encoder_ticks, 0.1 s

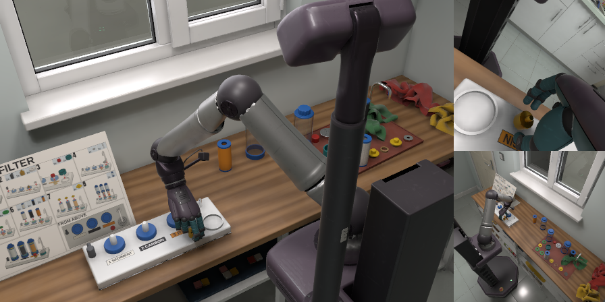R joints -33 49 -4 85 22 79 -159, 394 247 862, 0 0 -100, -100 5 0, 43, tips 15 17 124, 23 76 125, 6 76 125, -10 40 66, -21 39 59. Torso joints 672. Base. Camera -507 595 1868, 70 -37 -61, -49 -87 -4
1675,2610,1997,3018,2300,2951,235,43,15,17,124,23,76,125,6,76,125,-10,40,66,-21,39,59,672,0,0,2048

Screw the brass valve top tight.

1672,2613,1998,3012,2291,2958,232,44,15,18,124,23,76,125,6,76,125,-10,40,66,-21,38,59,672,0,0,2048
